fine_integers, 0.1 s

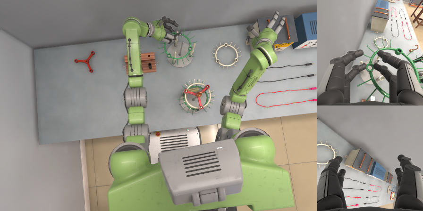R 561 -416 397, 66 -42 -62, 34 -57 75, 126, tips 18 -74 147, 18 74 147, -18 74 147, -18 -74 147. L 656 -40 267, 10 -80 -59, -98 -18 8, 32, tips 18 24 147, 18 -24 147, -18 -15 144, -18 16 145. Base. Camera 178 79 1345, 11 1 -99, -12 -99 -2
56143,-41610,39683,21931,8045,6922,12610,1843,-7386,14666,1842,7371,14671,-1842,7370,14671,-1842,-7368,14672,65554,-3985,26716,18337,-14594,8542,3203,1842,2419,14699,1842,-2385,14673,-1842,-1502,14418,-1842,1600,14490,0,0,0

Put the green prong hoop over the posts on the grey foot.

56217,-41689,39620,21935,8052,6914,12610,1843,-7381,14669,1842,7362,14675,-1842,7362,14675,-1842,-7362,14675,67221,-5215,26617,18820,-14119,8684,3195,1842,2420,14696,1842,-2393,14668,-1842,195,13685,-1842,-181,13702,3,-4,-4
